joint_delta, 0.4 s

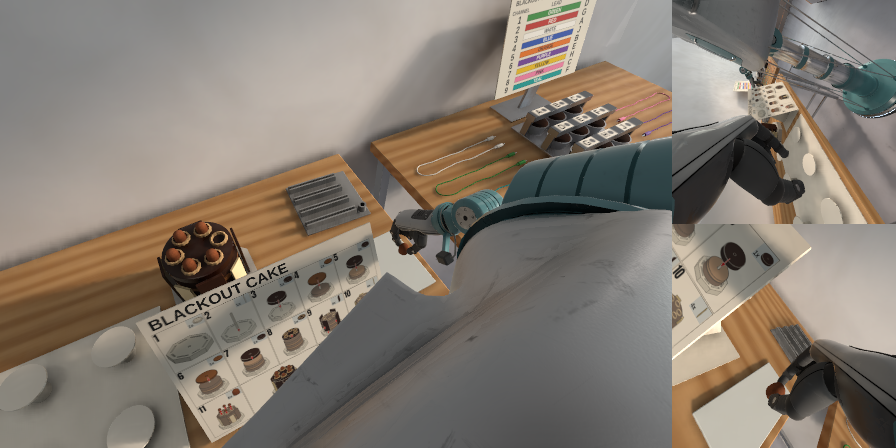R joints -42 33 27 106 53 -40 -17, 234 -480 977, 0 0 -100, 100 -3 0, 5, tips 15 34 124, 16 64 125, 7 43 66. L joints -22 53 35 87 103 -93 -130, 289 502 1122, 48 -10 -87, 17 98 -2, 24, tips 15 -20 124, 15 -74 126, 7 -43 74. Torso joints 559. Base. Head -48 52. Camera 66 -55 1609, 41 -46 -79, -74 -67 0

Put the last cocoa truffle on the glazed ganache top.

R622522484601370321691495t501509497i501491497m500501497 L500500500499500500500501t500500500m500500500 B500500500
